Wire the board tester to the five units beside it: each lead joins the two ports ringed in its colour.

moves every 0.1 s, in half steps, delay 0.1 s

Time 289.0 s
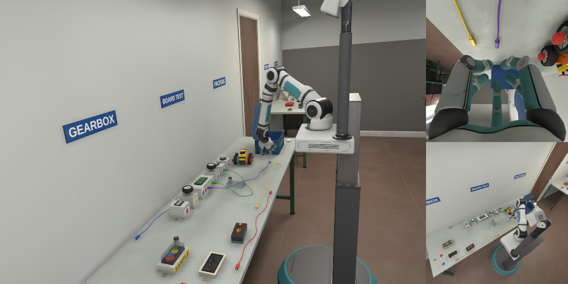C516 R589684799526577559470448580036t500474647i524492646m515521647r485521647l475492646e593542735

R518562537501504502500
R513550523501502502500
R506536511
R503526503
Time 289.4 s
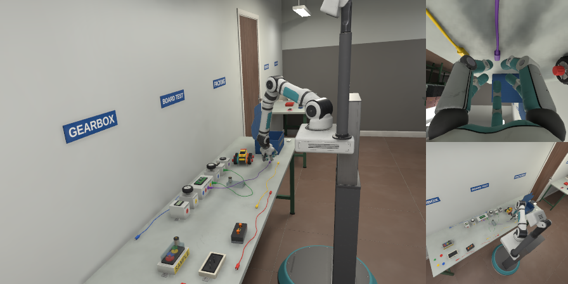C516 R592697807527577558473448581036t500474647i524492646m515521647r485521647l475492646e593554742

R500516500
R502510499
R502504499
hold
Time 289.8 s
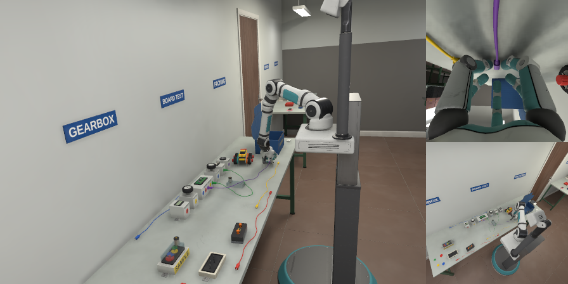C516 R592701807527577558473448581036t500475646i524492646m515521647r485521647l475492646e593557742

hold
R500502497t500502501i498501501m498497500r502497500l503501501
R500504497t500506501i494502501m496494500r504494500l506502501
R499504496t500508501i492503501m494491500r506491500l509503500
R499506496t500502500i498500500m497495500r503495500l506502499
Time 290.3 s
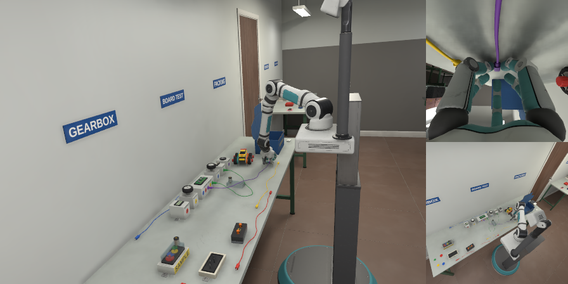C516 R592702807527577558473448581024t500481647i520495647m512516647r488516647l480493647e593557742

R500506497t500501499i497499499m499498499r501498499l503501499
Rt500503498i492499496m497496497r503496497l505502497
R502504496t500507497i488500494m494492494r506492494l510503494
Rt500508496i485501493m493490493r507490493l512504493
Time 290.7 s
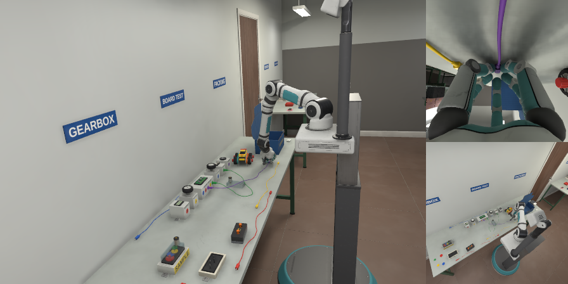C516 R591703806527577558473448581012t500484645i519498646m508511644r492511644l487496644e592558742

Ri485499493m495493495r505493495l508503495
Ri486496494m496497497r503496497
Rt500503499i491497497m499501500r501500500l500501500
R502498499t500501500i495496499m501503502r498502502l497500502
